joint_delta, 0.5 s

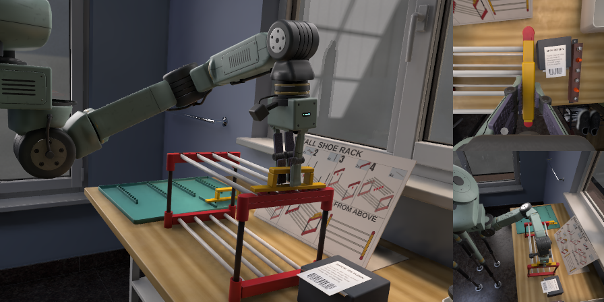R joints -1 115 77 88 71 102 96, 593 -382 1040, 11 -1 -99, -12 -99 0, 17. Torso joints 616. Base. Camera 94 -875 1200, 57 81 -18, 82 -56 7

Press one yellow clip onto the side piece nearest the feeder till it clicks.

R497492505511506491495483 B500500500
